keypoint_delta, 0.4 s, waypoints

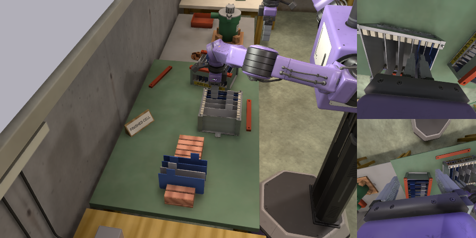R 368 652 1294, 0 100 0, -21 0 -98, 94. L 137 840 1106, 0 100 0, 18 0 98, 13. Base. Camera 944, -1 66 75, 100 2 0

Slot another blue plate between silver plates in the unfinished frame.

R500500500 L495441490501500500501500500 B500500500
